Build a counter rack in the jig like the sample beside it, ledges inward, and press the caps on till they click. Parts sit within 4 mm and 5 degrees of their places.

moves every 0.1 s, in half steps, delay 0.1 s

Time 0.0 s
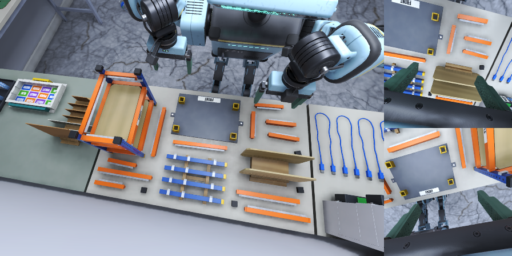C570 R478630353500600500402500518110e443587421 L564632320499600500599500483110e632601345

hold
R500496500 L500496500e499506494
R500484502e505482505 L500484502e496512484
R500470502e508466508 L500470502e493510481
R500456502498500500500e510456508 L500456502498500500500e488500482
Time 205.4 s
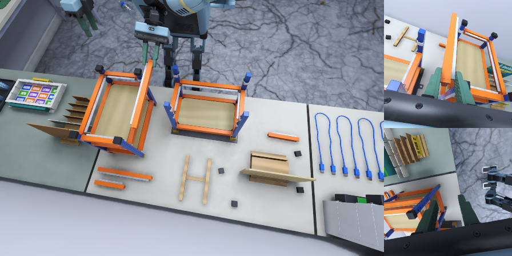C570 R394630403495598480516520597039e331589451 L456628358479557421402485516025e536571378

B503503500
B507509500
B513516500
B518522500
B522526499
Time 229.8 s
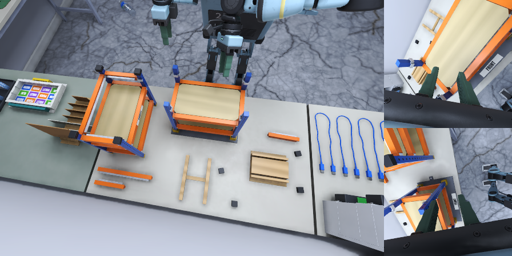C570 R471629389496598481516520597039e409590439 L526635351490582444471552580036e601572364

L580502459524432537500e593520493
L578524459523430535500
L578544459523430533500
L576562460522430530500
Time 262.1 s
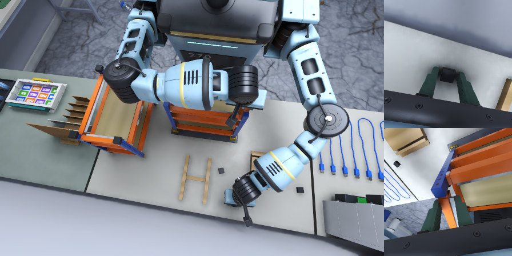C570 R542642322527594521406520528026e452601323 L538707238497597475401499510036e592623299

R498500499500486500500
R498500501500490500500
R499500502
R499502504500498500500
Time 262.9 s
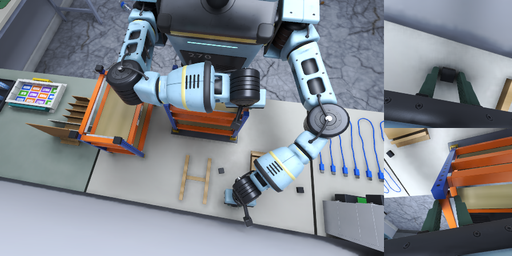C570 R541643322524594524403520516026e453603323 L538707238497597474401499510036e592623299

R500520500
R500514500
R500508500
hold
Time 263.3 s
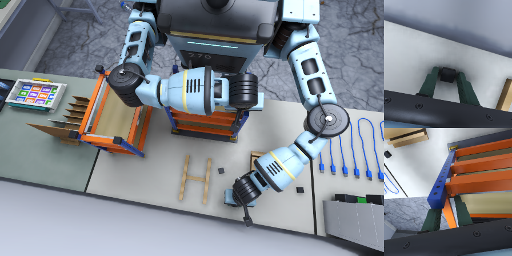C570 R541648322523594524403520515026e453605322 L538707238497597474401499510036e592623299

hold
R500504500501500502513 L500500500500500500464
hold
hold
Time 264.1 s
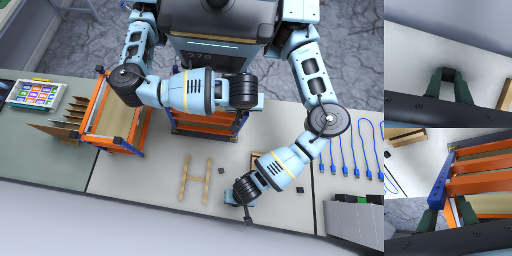C570 R541647322523594525403520515039e453605322 L538706238497597475401499511023e593623299

R458440521496502501500 L468420552503522497500
R429454537493502504500e436456515 L445420574505538497500
R399472533489500507500 L432422586507546496500
R377486520486500510500 L428422589507550496500
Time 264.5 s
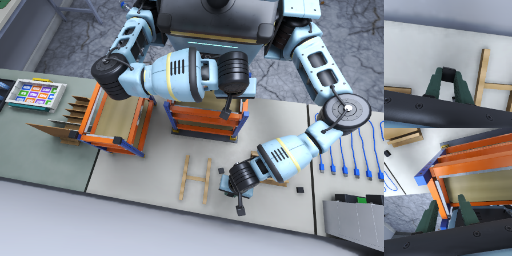C570 R530636327522596520403519515039e445597324 L530689251494597477405501531023e596612299

R365492513486500510500 L427422591507552496500
R365494513486500510500 L428422589505550497500
R365494513486500510500e387492557 L426422590504550499500
R364494511487500512500e390492568 L427422591504552501500e464456503
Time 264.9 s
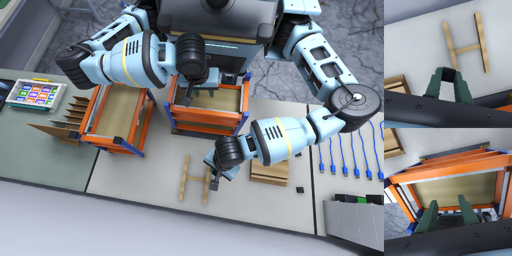C570 R502634331515598510402514513039e422595332 L514672270489598484423501563023e593603299

R364494511487500512500 L429424591504550501500
R365492513486500510500 L428422589502550501500
R365494513486500510500 L428426589502550501500
R362492511485502512500e409518604 L428422589501550504500
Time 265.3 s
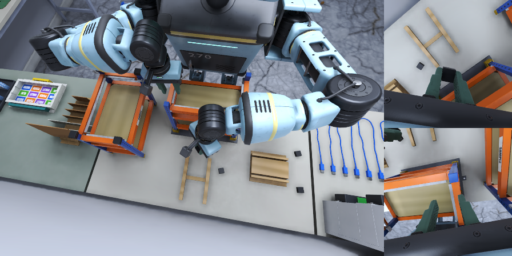C570 R473632334509600499401509512039e398596348 L499656290484598491452500588023e585594300

R364492511487502512500e418520612 L430422589502550506500
R365492513487500512500e430526622 L428422589502550506500
R365494513487500512500e441532623 L430426587500548506500
R369492512486500510500e454532626 L432426586498548507500
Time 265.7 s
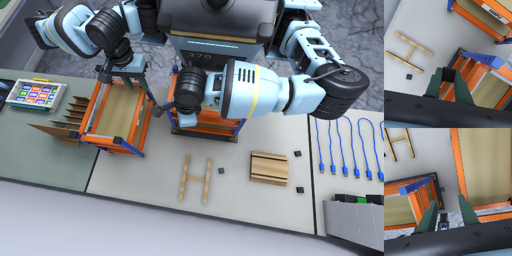C570 R444631336501599489401502512039e381600372 L483639309478598499488498599023e573587303

R389492510488500509500 L443434573498540507500
R417496507491500506500 L456454555499530504500
R455498501495500505500 L477474529501516502500
L494492508501506502500
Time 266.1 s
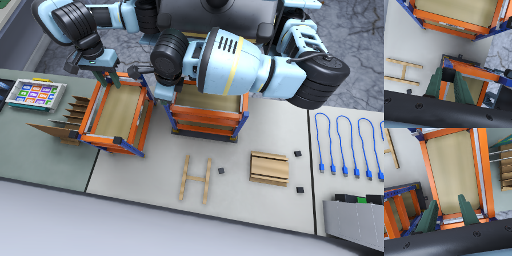C570 R423629339496598481401499512039e374607395 L472626324475597503515500599023e562582307

R499500498
hold
hold
hold
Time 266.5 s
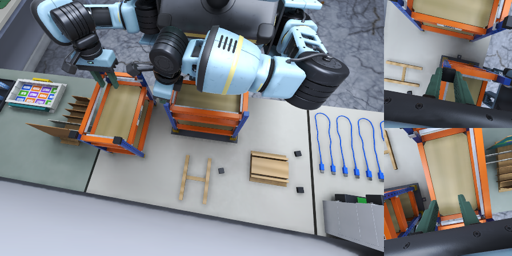C570 R423629339495598481401498512039e373607397 L472626324474597504516500599023e561582307

L500514500
L500526500500498500500
L500534500
L499534498
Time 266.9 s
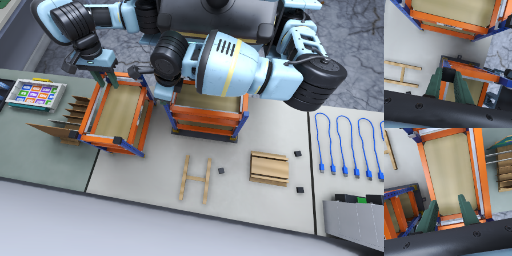C570 R423629339495598481401498512039e373607397 L472629324474597504515500599023e561583306

L500528500
L500520500
L500516500
L500514500
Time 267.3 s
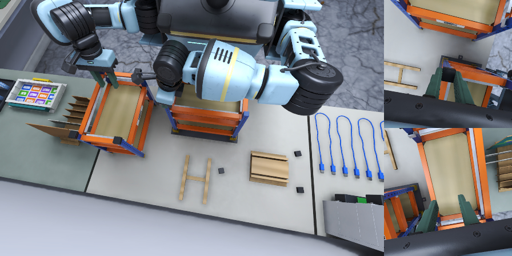C570 R423629339495598481401498512039e373607397 L472635324474597504515500599023e561586305

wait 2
L500500500
hold
L500502500
L500510500
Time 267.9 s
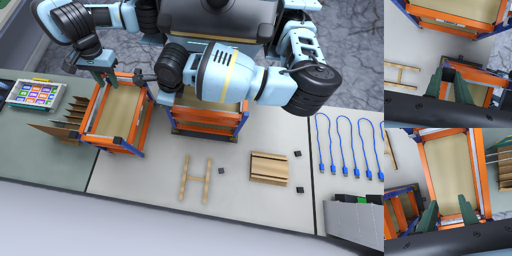C570 R423629339495598481401498512039e373607397 L472636324474597504515500599023e561587305

L500518500
L498520501
L498524501
L498528499
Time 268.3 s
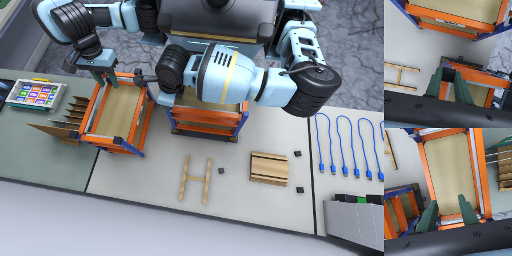C570 R423629339495598481401498512039e373607397 L471638324473596503515501599023e561587305

L498530499
hold
L500528500
L502520499
L502512499
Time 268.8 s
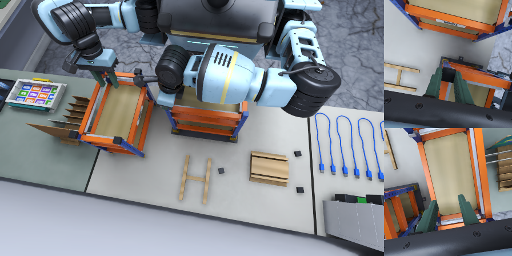C570 R423629339495598481401498512039e373607397 L471638324473596503515501599023e561588304

L500506500
L500500500
L500498500
hold
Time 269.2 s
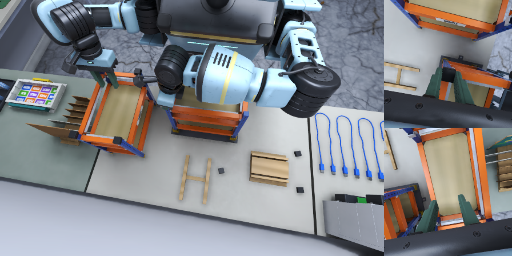C570 R423629339495598481401498512039e373607397 L472638324474597504515500599023e561588304

hold
L500498500499500498514
hold
L500498500500500500500
hold
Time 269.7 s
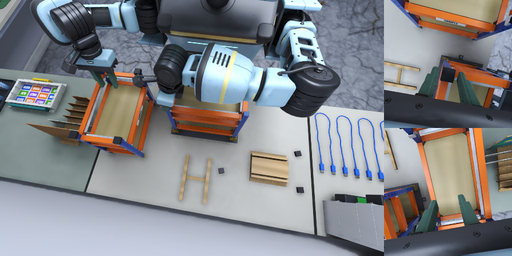C570 R423629339495598481401498512039e373607397 L472637324475597504515500599037e560587305

L507486496
L521456493500498500500e522476505
L548448479501490498500e548472502
L584466459505476495500e581482495
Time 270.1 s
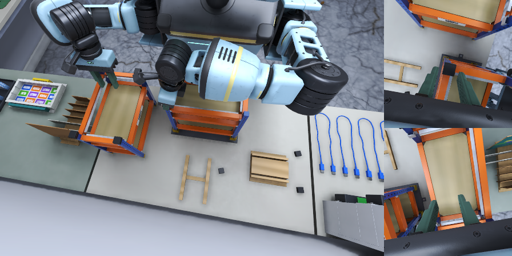C570 R422629339495598481401498512039e373607397 L475631322474597503514500599037e563585305

L611488444509466494500e606494493
L622502437509462494500
L620514438508460492500
L618526438508460492500
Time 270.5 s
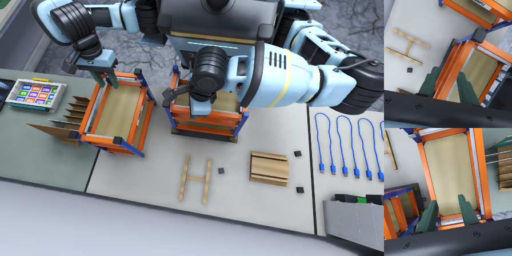C570 R423629338495598481401498512039e373607397 L498629310478597503488495599037e584583304

L614536439508460492500
L613548442506460492500e591526517
L610556444506462490500e589526522
L606564446506462492500
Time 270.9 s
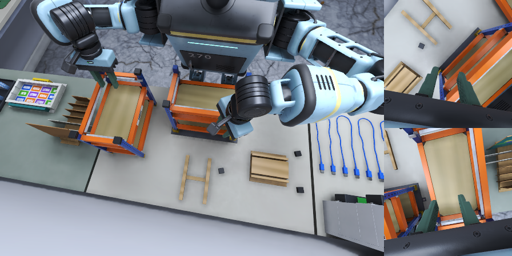C570 R423629339495598481401498512039e373607397 L523638297483598502459491591037e606589306

L602568447504462493500
L603568444504462493500
L604568446504462493500
L604570446502460493500e553532530
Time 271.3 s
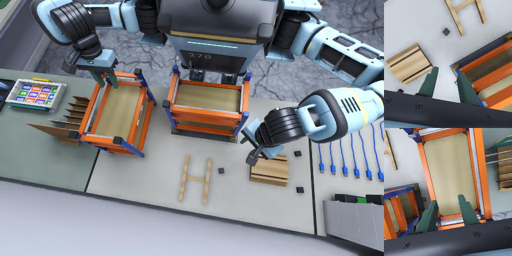C570 R423629339495598481401498512039e373607397 L546653286487599502435490575037e623598311

L602568447502462491500e547530529
L602568447502462493500e540530527
L602568447502462493500e536528526
L606570446500460494500e528528522
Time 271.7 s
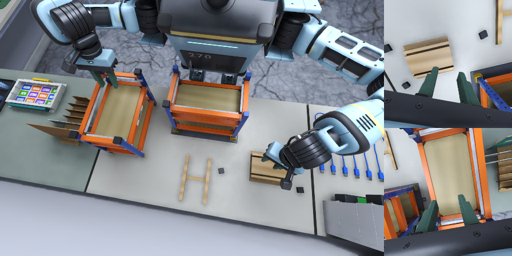C570 R423629339495598481401498512039e373607397 L568668274491600501415492553037e633605318

L603566444500462494500
L602568447500462492500
L600570447500462492500
L602568447498462494500
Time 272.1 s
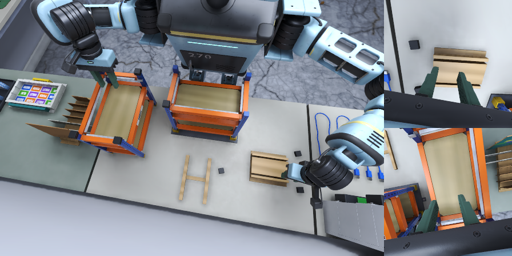C570 R423629339495598481401498512039e373607397 L590683262496600501404496526037e638611321

L593560451498466494500
L576548459498472494500
L549532473499482496500e492508494
L520514489498492499500e497500497
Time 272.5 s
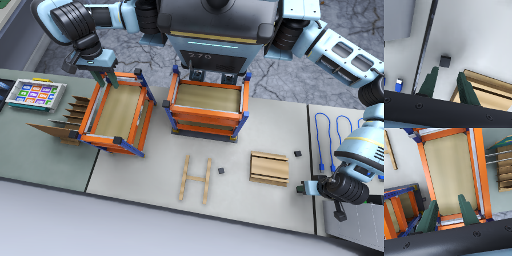C570 R423629339495598481401498512039e373607397 L609695253500600500400500502037e638617321

hold
L498498501500500500500
hold
hold
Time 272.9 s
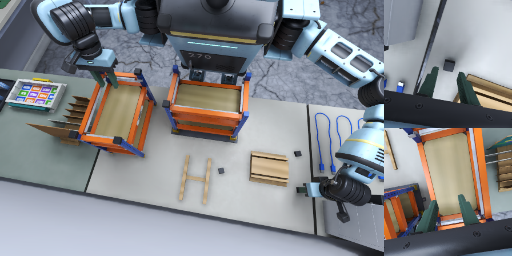C570 R423629339495598481401498512039e373607397 L610695252500600500400500501037e637617320

L498526501
L496550501
L496560501
L496550501
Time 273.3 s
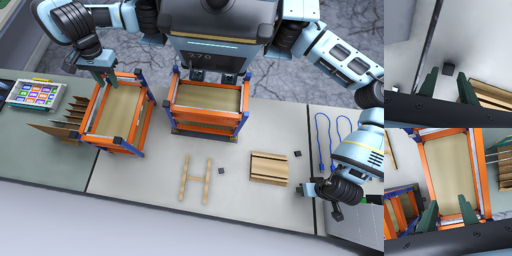C570 R423629339495598481401498512039e373607397 L610702252500600500400500501037e636619319

L499532502
hold
hold
hold
L500500500501500502463
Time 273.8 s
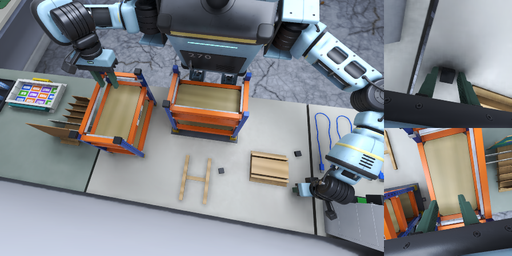C570 R423629339495598481401498512039e373607397 L609708252500600500400500501037e635622318

hold
L500500500
hold
L500480500
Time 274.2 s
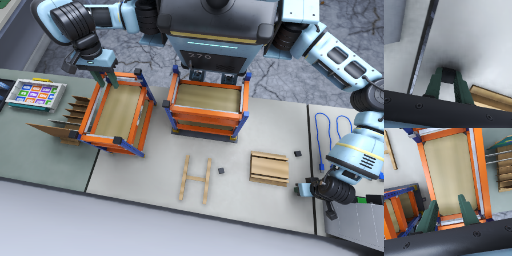C570 R423629339495598481401498512039e373607397 L610708252500600500400500501023e635622318

L499446498
L501408498
L500380500e516450514
L500368500e515448517
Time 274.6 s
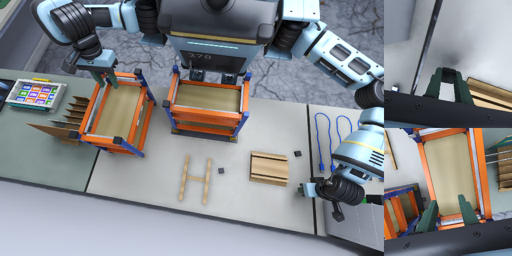C570 R423629339495598481401498512039e373607397 L609697252499600500400499501023e637618320

L500364500e510452514
L502364499e505454511
L502364499
L500366500
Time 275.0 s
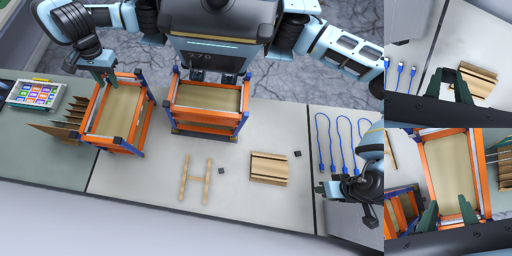C570 R423629339495598481401498512039e373607397 L610668252499600499400499501023e640607323

L500364500
L500378500
L500400500
L500436500
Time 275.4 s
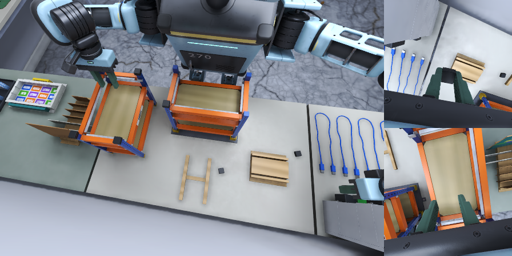C570 R423629339495598481401498512039e373607397 L610639252499600500400499501023e637598323

L500472500e494484500
Le499492502
hold
hold
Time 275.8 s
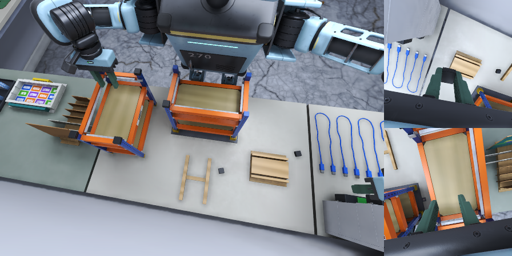C570 R423629339495598481401498512039e373607397 L610630252499600500400499501023e636594323

B499502500
B497506500
B494512500
B490518500
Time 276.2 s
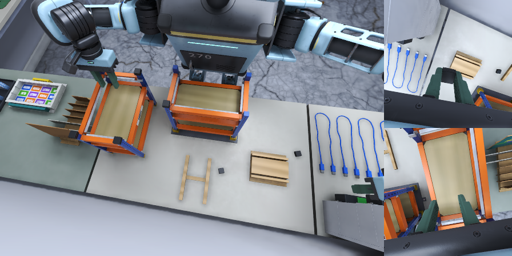C570 R423629339495598481401498512039e375607397 L610630253499600500400499501023e637594323

B487523500
B484528500
B483531500
L502500499 B481534500
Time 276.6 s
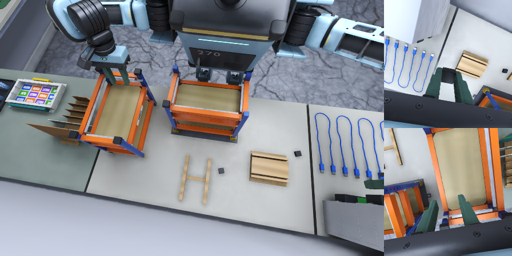C570 R434629342495598481401498512039e385607400 L621631256499600500400499501023e647594326

B481535500
B481535499
B481534499
B482532500
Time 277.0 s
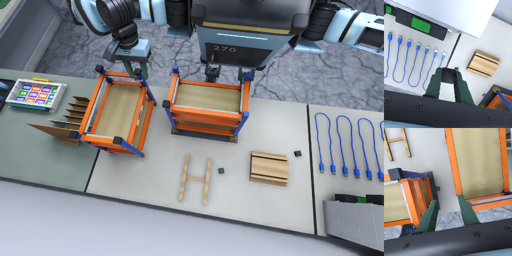C570 R450629348495598481401498512039e401607406 L637631261499600500400499501023e663594331

B484529500
B486525500
B489520500
B492514500
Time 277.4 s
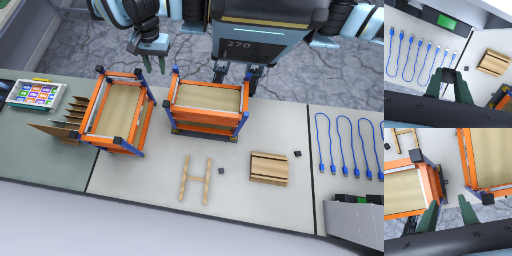C570 R464629352495598481401497513039e415607410 L651631266499600500400499501023e677594336

L498500499499500498500 B496508500
hold
hold
hold
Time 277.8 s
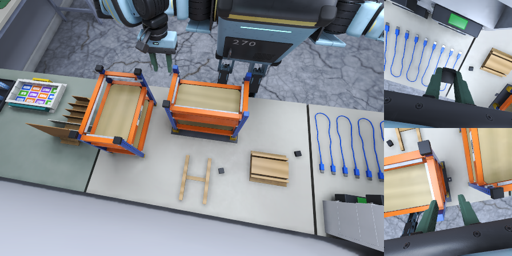C570 R469629354495598481401497512039e420607412 L656631267500600500400500501023e682594337

hold
hold
hold
hold
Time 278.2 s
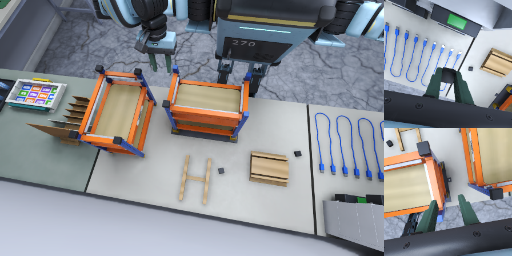C570 R469629353495598481401498512039e419607411 L656631267500600500400500501023e681594337

hold
L470498512500514500500
L436498525500528500500
L408496535500538500500
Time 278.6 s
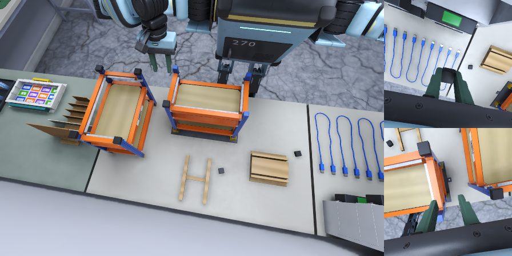C570 R469629353495598481401498512039e419607411 L651630268500600500400500508023e681594337

L391496541500546500500
L386496545500550500500e478486485
L384496547501550502500e470482481
L384496547502548501500e463480479
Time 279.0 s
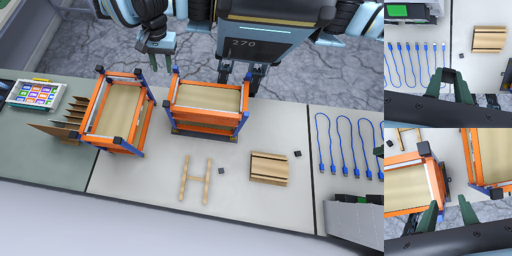C570 R469629353495598481401498512039e419607411 L628630277500600499409501541023e678593335

L384496547502550499500e453484471
L384496545500550500500e446484469
L384496545501548502500
L386496545501548502500
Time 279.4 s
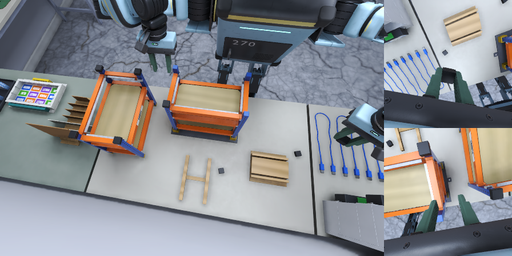C570 R468629353495598481401498512039e419607411 L603629288500600499430501572023e668589329

L386496545501550502500
L384496545501550502500
L384496545500550500500e413484475
L386496545500550500500e406480481
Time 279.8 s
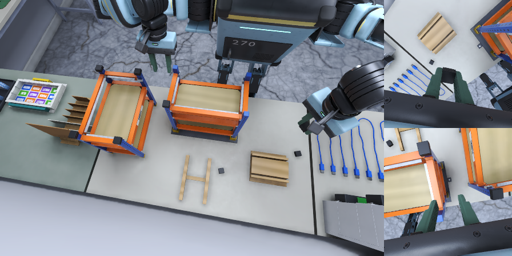C570 R469629353495598481401498512039e419607411 L578628298500600500461500592023e652586322

L386494546500548500500
L386496545501548502500
L387498544501548502500
L408498537500540500500
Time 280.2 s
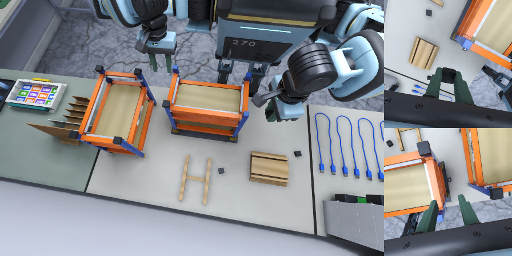C570 R469629353495598481401498512039e419607412 L553627308500600500498500600023e631583319

L432498526500530500500
L464498514
L489500505501504502500
hold
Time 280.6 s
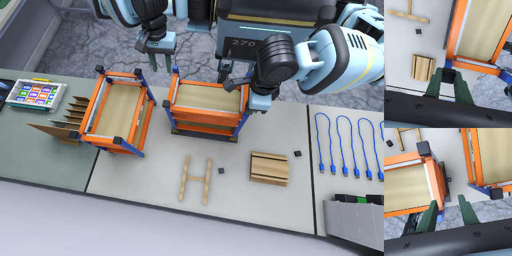C570 R468629353495598481401498512039e419607412 L540627313500600500515500599023e616583319

hold
L502512499
L504526499
L504534499
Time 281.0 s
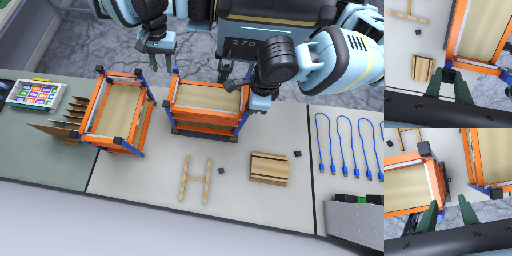C570 R468629353495598481401498512039e419607412 L541628313499600500516500599023e617584319

L504534499498500501500
L502528499
L500520500500500500500
L500516500
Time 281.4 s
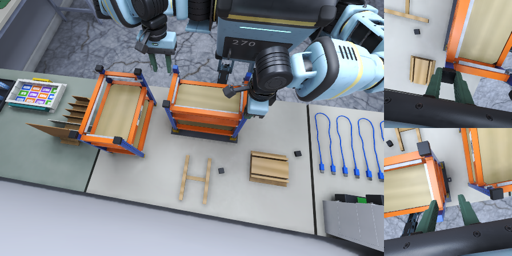C570 R469629353495598481401498512039e419607412 L541635312499600499516501599023e618587317

L500514500
hold
hold
hold
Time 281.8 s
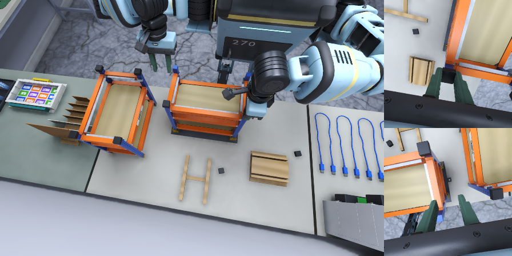C570 R469629353495598481401498512039e419607412 L541637312499600500516500599023e618589317

L499510498
L499520498e500500500
L500522500e498504499
L500522500
L499526498
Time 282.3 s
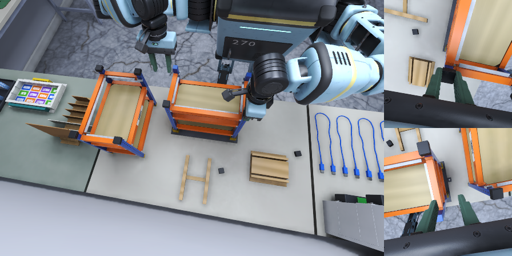C570 R469629354495598481401498512039e419607411 L541639312499600500516500599023e618589317

L499530498
hold
L501528498
L501520498
L501512498
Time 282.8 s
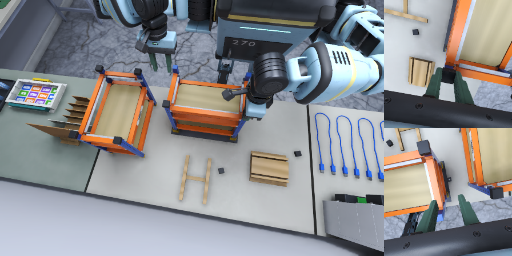C570 R469629354495598481401498512039e419607411 L541639312499600499516501599023e618589317

L499506498
L500500500
L500498500
hold
hold
